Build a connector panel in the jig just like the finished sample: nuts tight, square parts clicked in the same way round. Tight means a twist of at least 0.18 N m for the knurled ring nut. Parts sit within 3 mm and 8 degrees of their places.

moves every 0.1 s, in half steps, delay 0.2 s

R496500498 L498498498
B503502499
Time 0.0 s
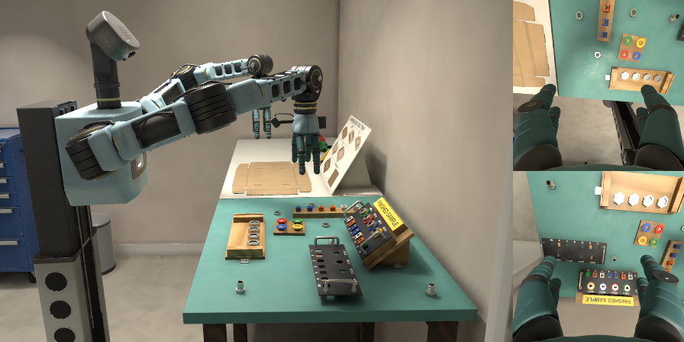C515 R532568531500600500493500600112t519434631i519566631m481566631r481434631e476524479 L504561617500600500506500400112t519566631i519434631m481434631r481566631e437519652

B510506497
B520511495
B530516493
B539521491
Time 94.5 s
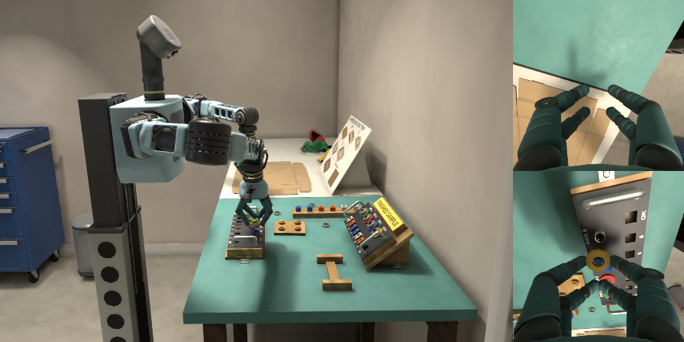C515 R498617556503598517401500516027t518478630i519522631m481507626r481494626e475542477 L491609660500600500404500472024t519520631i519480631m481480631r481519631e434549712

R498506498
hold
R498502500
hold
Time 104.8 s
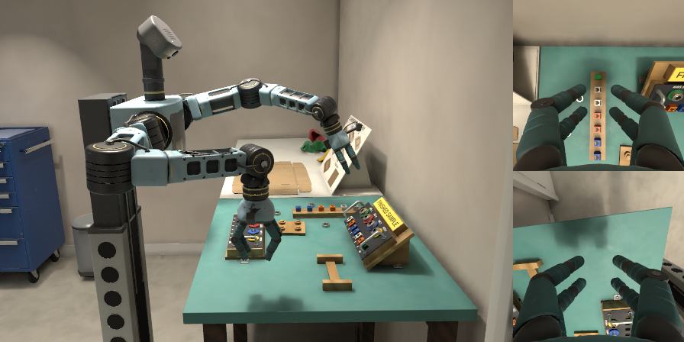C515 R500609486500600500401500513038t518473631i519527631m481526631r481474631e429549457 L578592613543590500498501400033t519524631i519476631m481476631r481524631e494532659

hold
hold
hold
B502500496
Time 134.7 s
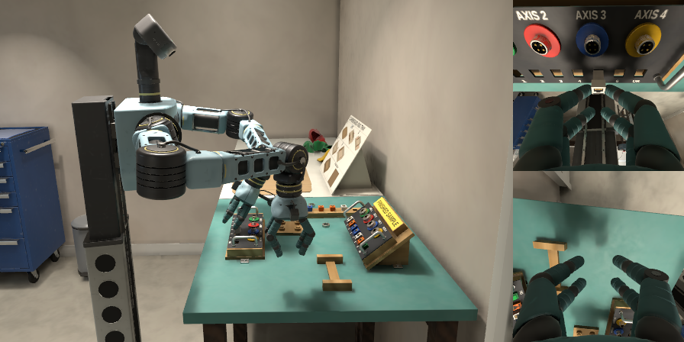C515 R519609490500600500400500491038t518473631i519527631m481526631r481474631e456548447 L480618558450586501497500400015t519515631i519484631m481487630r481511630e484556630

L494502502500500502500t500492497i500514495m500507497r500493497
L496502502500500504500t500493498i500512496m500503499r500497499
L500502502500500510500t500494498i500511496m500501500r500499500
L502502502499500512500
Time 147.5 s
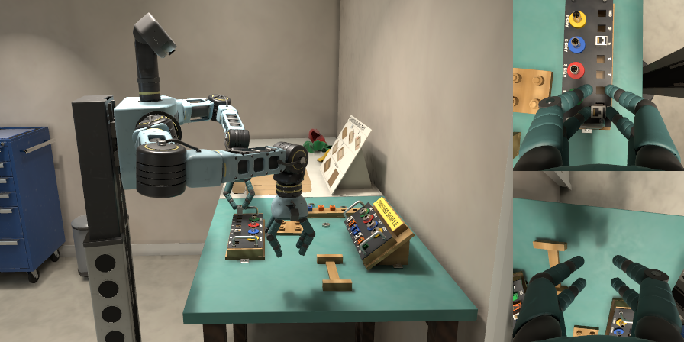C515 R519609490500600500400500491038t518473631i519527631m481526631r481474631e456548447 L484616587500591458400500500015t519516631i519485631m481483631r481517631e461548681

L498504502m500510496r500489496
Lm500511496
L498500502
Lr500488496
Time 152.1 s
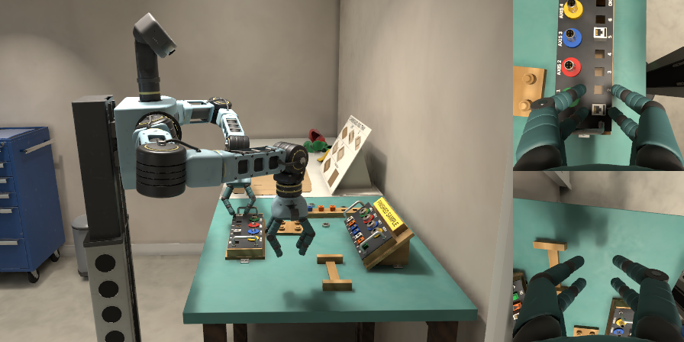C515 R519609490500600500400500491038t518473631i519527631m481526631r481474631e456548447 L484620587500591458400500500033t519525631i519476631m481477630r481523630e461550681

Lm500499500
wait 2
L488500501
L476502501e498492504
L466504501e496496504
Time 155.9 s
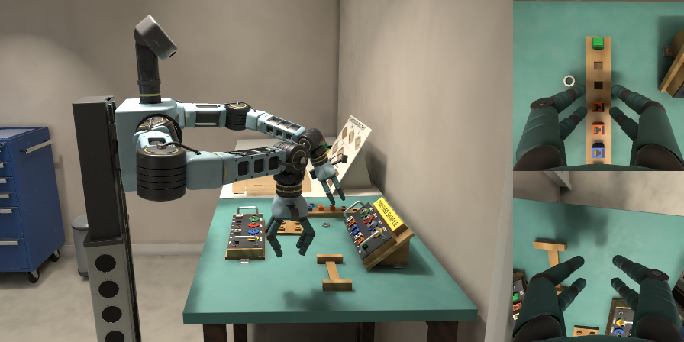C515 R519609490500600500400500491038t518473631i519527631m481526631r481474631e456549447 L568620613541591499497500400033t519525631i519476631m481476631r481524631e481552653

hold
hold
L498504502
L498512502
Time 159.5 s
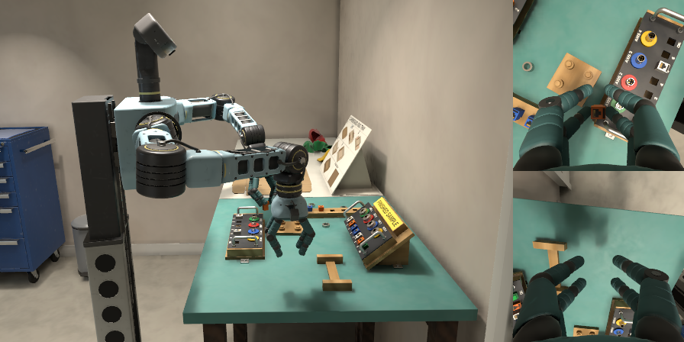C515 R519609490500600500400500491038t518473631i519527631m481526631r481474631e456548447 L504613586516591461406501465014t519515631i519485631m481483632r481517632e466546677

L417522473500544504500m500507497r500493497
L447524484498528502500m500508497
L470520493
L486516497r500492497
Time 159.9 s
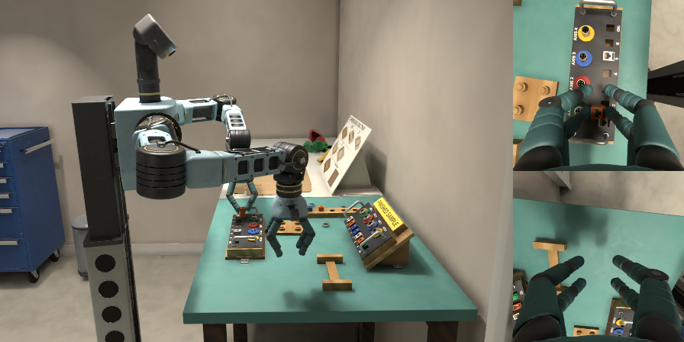C515 R519609490500600500400500491038t518473631i519527631m481526631r481474631e456548447 L486615580502591458400501497014t519515631i519485631m481483632r481517632e467547675

L494512500m500508497
hold
Lm500509497
Lr500491497
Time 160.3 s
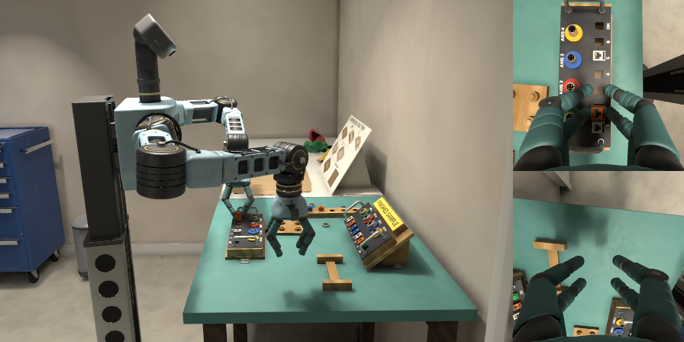C515 R519609490500600500400500491038t518473631i519527631m481526631r481474631e456548447 L484618579500591457400500501014t519515631i519485631m481483631r481517631e468549675

L498500502
hold
Lm500510497
Lr500490497
L498500502
L496504502
L496506502m500511497r500489497
L496510500
L498512500m500511496
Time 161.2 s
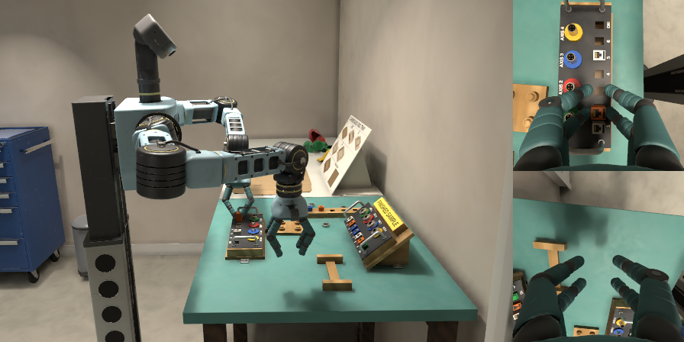C515 R519609490500600500400500491038t518473631i519527631m481526631r481474631e456548447 L484619579500591457400500501014t519515631i519485631m481483631r481517631e468549675

L498510500r500489496
L498508502
Lm500512496r500488496
hold
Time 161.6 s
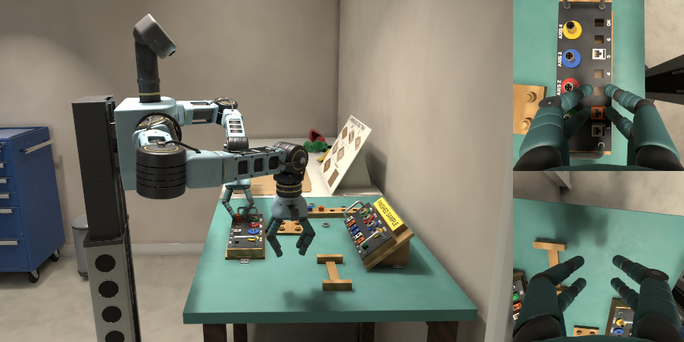C515 R519609490500600500400500491038t518473631i519527631m481526631r481474631e456548447 L484620579500590457400500501014t519515631i519485631m481483632r481517632e468550674

hold
Lr500488495
Lm500512495
Lr500487495
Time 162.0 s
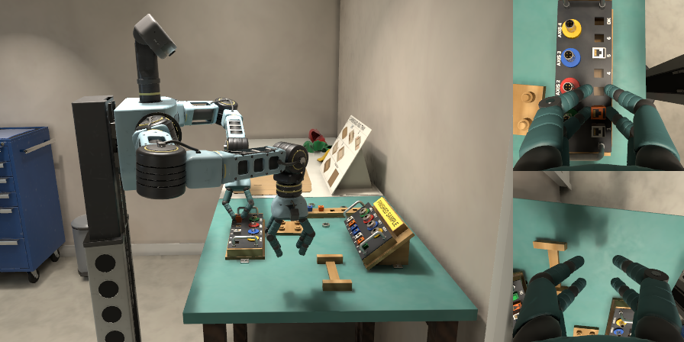C515 R519609490500600500400500491038t518473631i519527631m481526631r481474631e456548447 L484621579500590457400500501014t519515631i519485631m481483632r481517632e468551674

L498502502m500513495
L498506502
L498510502r500487495
L498510502t500506500i500494500m500508496r500492496
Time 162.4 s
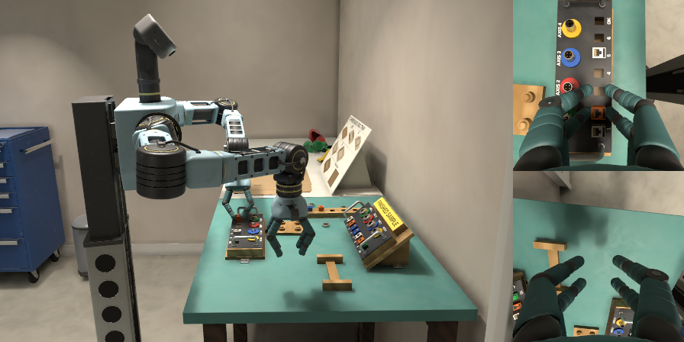C515 R519609490500600500400500491038t518473631i519527631m481526631r481474631e456548447 L484621579500590457400500501014t519515631i519485631m481483631r481517631e468551674

L498508500t500509499i500491500m500503496r500497496
Lm500501496r500499496
Lt500505500m500500497r500500497
Lm500499499r500501499
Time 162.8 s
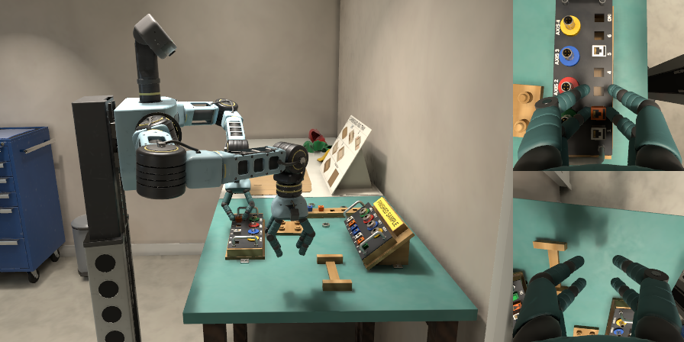C515 R519609490500600500400500491038t518473631i519527631m481526631r481474631e456548447 L484623579500590457400500501026t519521631i519479631m481483630r481517630e468552674

Lm500498500r500502500
Lm500498501r500502501
Lm500496502r500504502
L498498502m500495502r500505502
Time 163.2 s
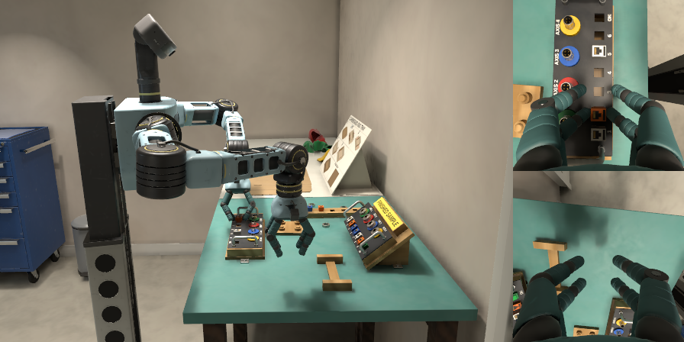C515 R519609490500600500400500491038t518473631i519527631m481526631r481474631e456548447 L484623579500590457400500501033t519525631i519476631m481481628r481519628e468552674

L498492502m500496502
L496484502m500497501r500503501
L496478502
L496476502
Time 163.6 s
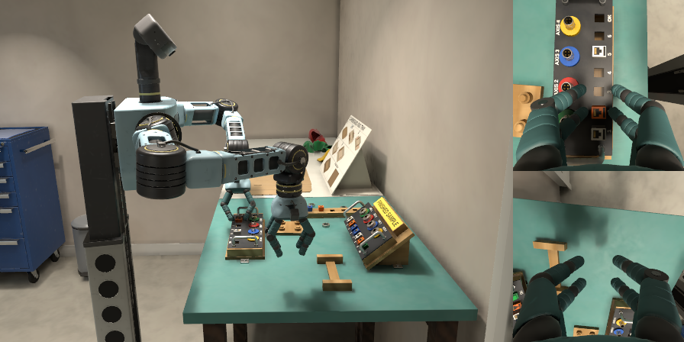C515 R519609490500600500400500491038t518473631i519527631m481526631r481474631e456548447 L484622579500590457400500501033t519525631i519476631m481477631r481523630e468552674

L498482502
hold
hold
hold
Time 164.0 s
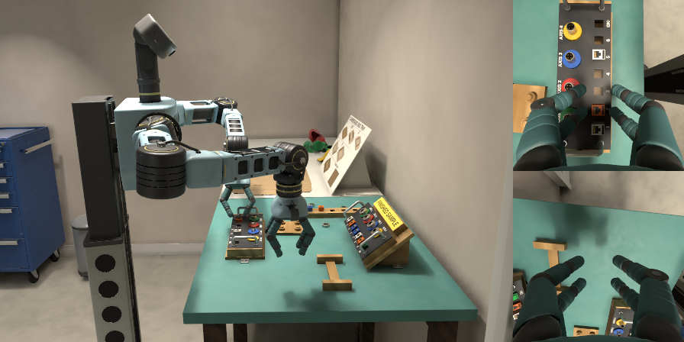C515 R519609490500600500400500491038t518473631i519527631m481526631r481474631e456548447 L484619579500591458400500501033t519525631i519476631m481476631r481524631e468550675

hold
L488500501
L476500503
L466504503
L462508502
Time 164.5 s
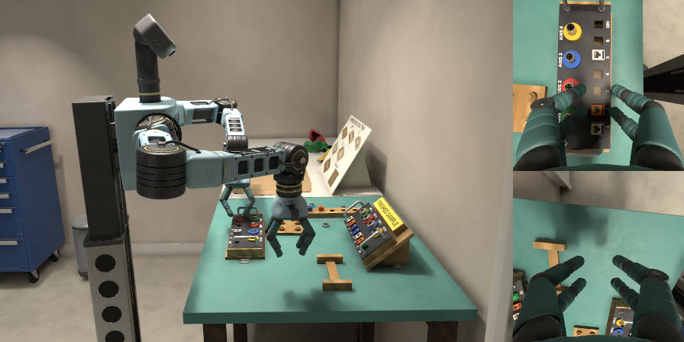C515 R519609490500600500400500491038t518473631i519527631m481526631r481474631e456548447 L483619579500591457400500501033t519525631i519476631m481476631r481524631e468550675

L470512503
L482514503
L492514502
L494516502
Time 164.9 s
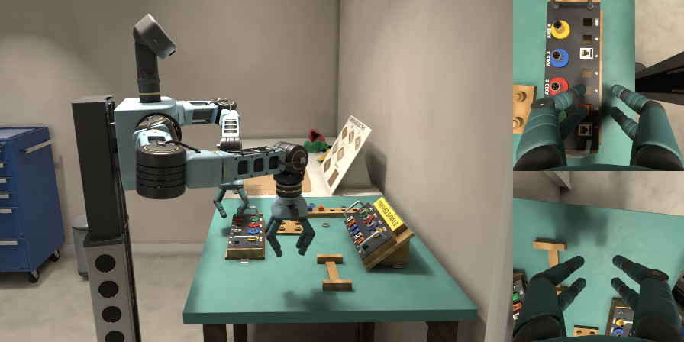C515 R519609490500600500400500491038t518473631i519527631m481526631r481474631e456548447 L478620579500590457400501501033t519525631i519476631m481475631r481524631e467551676

hold
L496512502m500502501
hold
Lm500502502
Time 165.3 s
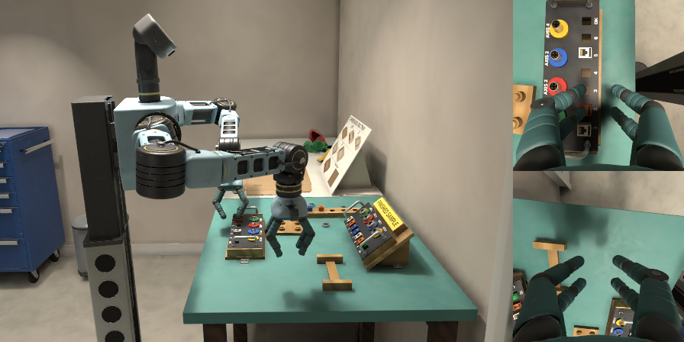C515 R519609490500600500400500491038t518473631i519527631m481526631r481474631e456548447 L478621579501591458400502501033t519525631i519476631m481474630r481524631e467551676

Lm500502502
Lm500502502
L498508504500496506500m500502502
L504500504500494506500
L518490511500486506500m500503502
L539476522500472504500
L567466535498456502500e483474517
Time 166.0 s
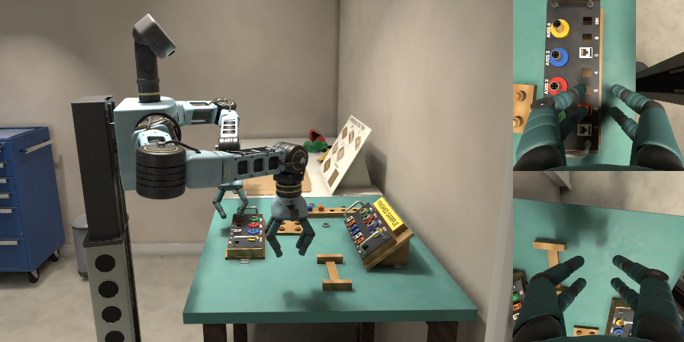C515 R519609490500600500400500491038t518473631i519527631m481526631r481474631e456548447 L478620579502591458400502500033t519525631i519476631m481475631r481524631e467551676

L594462544500438500500m500499499e483472519
L618470553500426500500m500498499
L632480560500416500500
L639490566500410498500
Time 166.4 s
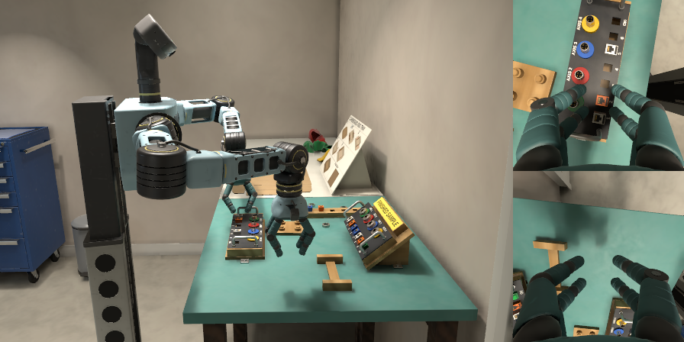C515 R519609490500600500400500491038t518473631i519527631m481526631r481474631e456549447 L488616584509591459402500479033t519525631i519476631m481478632r481524631e464548678

L641496570500408498500
L641498572500406498500
L641500572500406498500e525498475
L637502570500410496500
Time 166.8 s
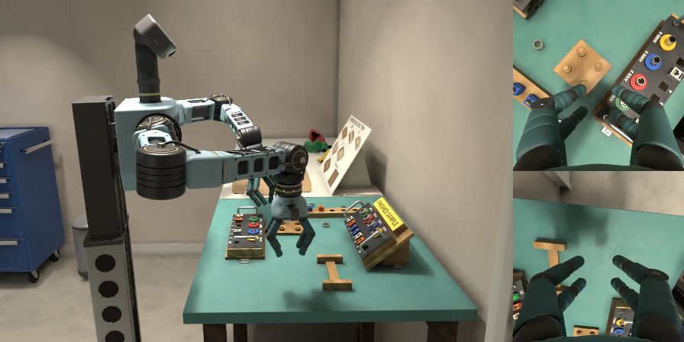C515 R519609490500600500400500491038t518473631i519527631m481526631r481474631e456549447 L510614594526591468423499436033t519525631i519476631m481476631r481524631e464547679

L629508565500414496500
L614518559502424496500
L594526550502436498500
L568528539502452498500
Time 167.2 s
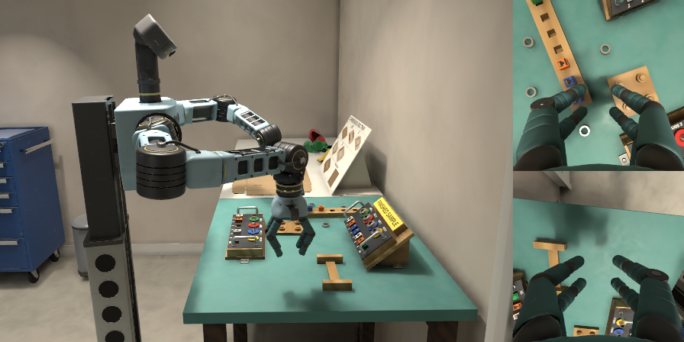C515 R519609490500600500400500491038t518473631i519527631m481526631r481474631e456549447 L533615605538591484464499407033t519525631i519476631m481476631r481524631e468548674

L545526528500466496500
L525518517500480496500
L512512508
hold
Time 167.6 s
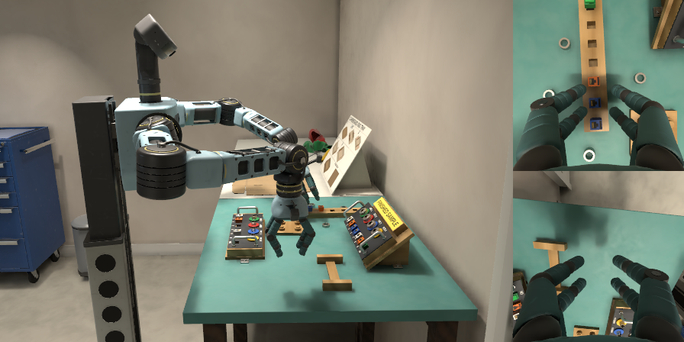C515 R519609490500600500400500491038t518473631i519527631m481526631r481474631e456549447 L547619613541591497494500400033t519525631i519476631m481476631r481524631e473550668

hold
hold
hold
L498506502
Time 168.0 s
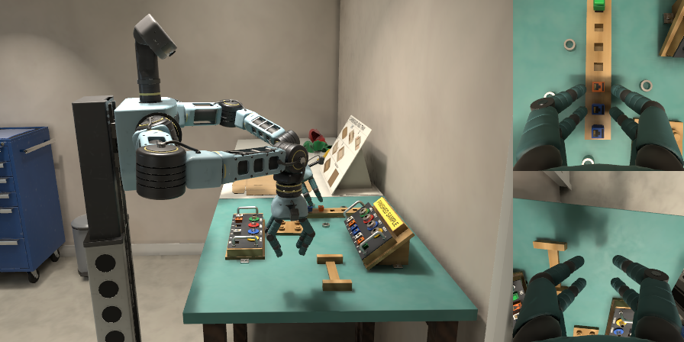C515 R519609490500600500400500491038t518473631i519527631m481526631r481474631e456549447 L549620614542591499499500400033t519525631i519476631m481476631r481524631e473551667

L498512502
L498524502500502500500
L498530502
L498528502
L498520502t500495500i500505500m500506500r500496500
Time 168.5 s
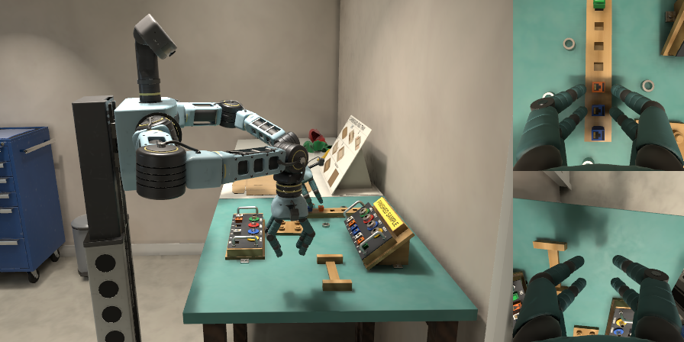C515 R519609490500600500400500491038t518473631i519527631m481526631r481474631e456549447 L549622614542591499498500400033t519525631i519476631m481476631r481524631e473552667

hold
Lt500494500i500505500m500506500r500496500
Lt500494500i500505500m500505500r500496500
Li500505500r500496500
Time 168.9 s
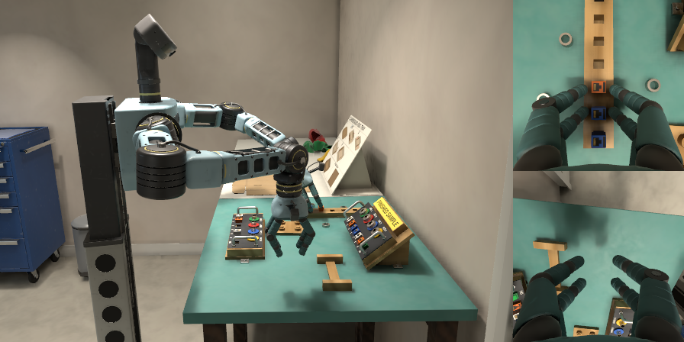C515 R519609490500600500400500491038t518473631i519527631m481526631r481474631e456549447 L549626614542591499498500400027t519521631i519479631m481479631r481522631e474554666

Lr500496500
Lt500498499i500503499m500505498r500497499
L498494502t500500499i500501500m500502499r500496500
L498488502t500501500
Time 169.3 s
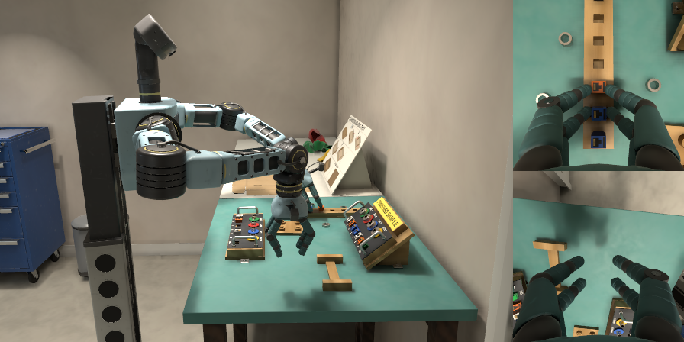C515 R519609490500600500400500491038t518473631i519527631m481526631r481474631e456549447 L549626614542591499498500400016t519516631i519484631m481483632r481519631e474554666

L498474502t500501501m500502500r500495500
L496462500500502500500
L488450496500508500500m500503499r500495499
L477444487500516500500m500504499
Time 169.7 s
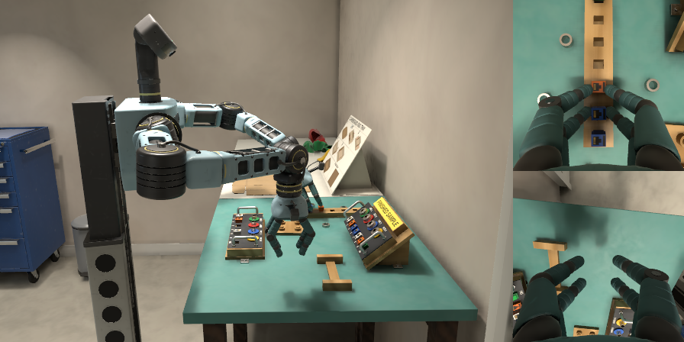C515 R519609490500600500400500491038t518473631i519527631m481526631r481474631e456549447 L549625614542591499498500400015t519516631i519485631m481482631r481518632e473553667

L453448470500532500500m500505499r500495499
L428454453500550500500m500505498
L399468436500568502500m500506498r500495498e479478531
L379480421500584502500
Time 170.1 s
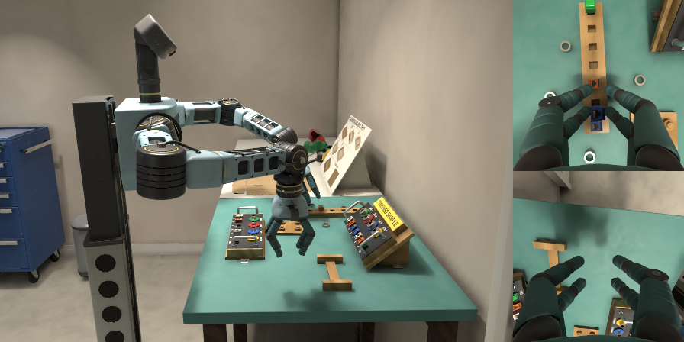C515 R519609490500600500400500491038t518473631i519527631m481526631r481474631e456549447 L546617611542590496490500401015t519516632i519485631m481482632r481517632e472550669

L364490412500594502500m500506498r500494498
L356496408500600500500m500507498r500494498
L352500408500602502500
L352502408500602502500r500493498
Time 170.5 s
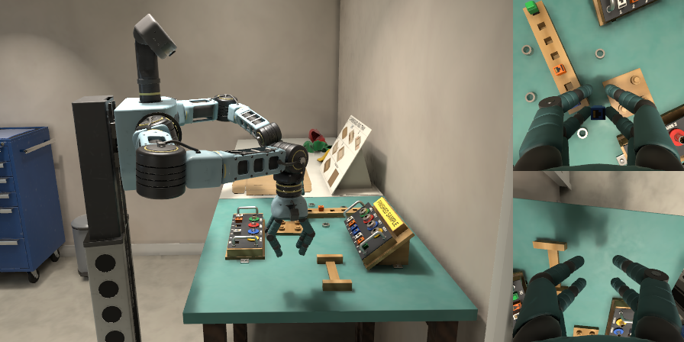C515 R519609490500600500400500491038t518473631i519527631m481526631r481474631e456548447 L528612599537591479450501414015t519516632i519485631m481482632r481517632e468547674

L354504410500600502500m500508498e515502485
L357506416498596502500e521502475
L373512427498584502500r500493497
L394516440498570502500m500508497r500492497
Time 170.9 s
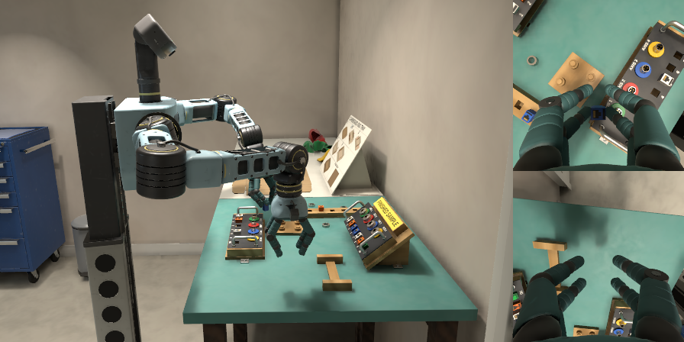C515 R519609490500600500400500491038t518473631i519527631m481526631r481474631e456548447 L505612584520591463411501454015t519516632i519485631m481483632r481517632e468547674

L426520459500550502500m500509497
L451522476500532502500
L472522489
L486518495r500491497
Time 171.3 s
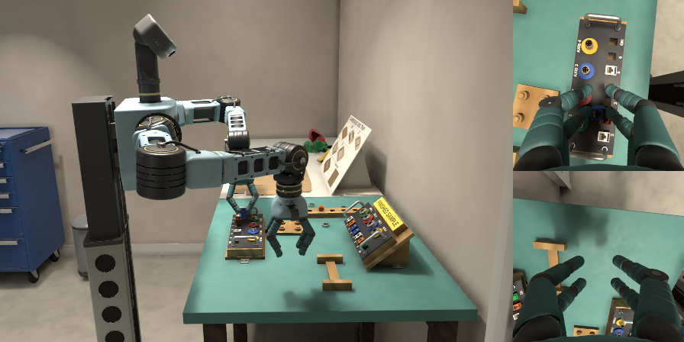C515 R519609490500600500400500491038t518473631i519527631m481526631r481474631e456549447 L487615573504591458400501494015t519516632i519485631m481483632r481517631e472548669

Lm500510497
L498506500m500510496
hold
Lr500490496
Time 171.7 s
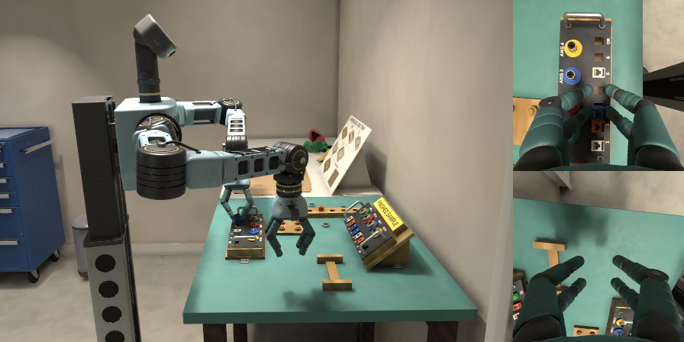C515 R519609490500600500400500491038t518473631i519527631m481526631r481474631e456549447 L484618571500591458400500500015t519516632i519485631m481483632r481517631e473550668

Lm500510496
L498500502
Lm500511496
Lr500489496
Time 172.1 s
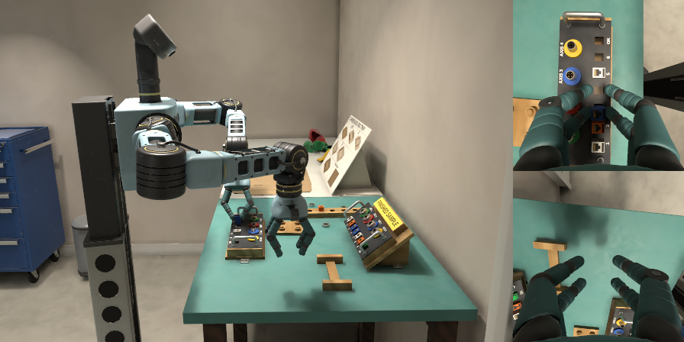C515 R519609490500600500400500491038t518473631i519527631m481526631r481474631e456549447 L484618571500591458400500501015t519516632i519485631m481483631r481517631e473550668

L498500502500502500500
L498502500
L496506500
L496510498500502500500m500512496
L498512500r500488496
L498510500
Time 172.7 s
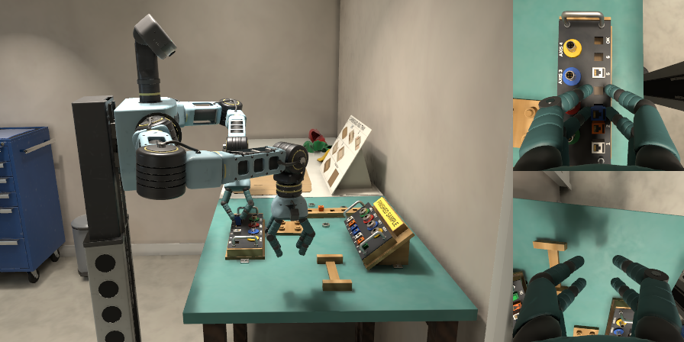C515 R519609490500600500400500491038t518473631i519527631m481526631r481474631e456549447 L484619571499591458400500501015t519516632i519485631m481483631r481517631e473551667

L498508502
Lr500487496
Lm500513496
hold
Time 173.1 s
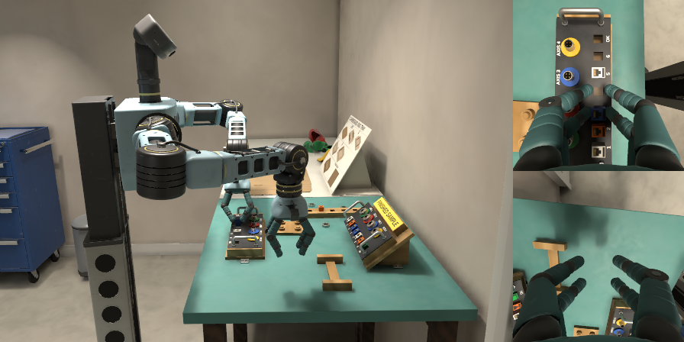C515 R519609490500600500400500491038t518473631i519527631m481526631r481474631e456549447 L484621570499591458400500502015t519516632i519485631m481483631r481517631e473552667

Lr500487496
hold
Lm500514495
L498502502
L498506502r500486495
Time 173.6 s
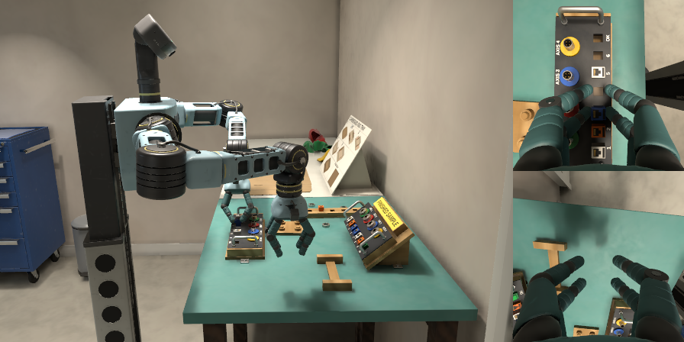C515 R519609490500600500400500491038t518473631i519527631m481526631r481474631e456549447 L484621571499591458400500502015t519516632i519485631m481483632r481517632e473552667

L498510502
L498510500t500505500i500494500m500509496r500491496
L498508500t500509499i500491500m500504496r500496496
Lm500502496r500498496
